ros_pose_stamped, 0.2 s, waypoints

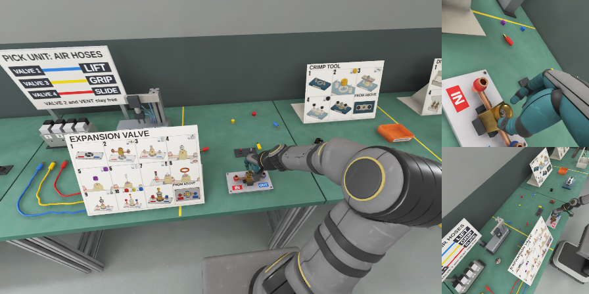R 453 -15 71, 1 0 -100, 93 36 1, 16, tips 13 20 105, 13 60 105, 6 37 61. Base. Camera 19 150 680, 69 -8 -72, -11 -99 0
pose: {position: {x: 0.4528, y: -0.0147, z: 0.0705}, orientation: {x: 0.565, y: 0.825, z: 0.002, w: 0.002}}
gripper: {position: 0.0156}
thumb: {thumb_x: 0.0126, thumb_y: 0.0199, thumb_z: 0.1046}
index: {index_x: 0.0126, index_y: 0.0597, index_z: 0.1054}
middle: {middle_x: 0.0056, middle_y: 0.0365, middle_z: 0.0606}
base: {forward: 0.0000, left: 0.0000, turn_left: 0.000}

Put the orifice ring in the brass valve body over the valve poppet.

pose: {position: {x: 0.4528, y: -0.0148, z: 0.0706}, orientation: {x: 0.565, y: 0.825, z: 0.002, w: 0.003}}
gripper: {position: 0.0134}
thumb: {thumb_x: 0.0125, thumb_y: 0.0212, thumb_z: 0.1049}
index: {index_x: 0.0126, index_y: 0.0586, index_z: 0.1054}
middle: {middle_x: 0.0055, middle_y: 0.0366, middle_z: 0.0621}
base: {forward: -0.0001, left: -0.0001, turn_left: 0.000}
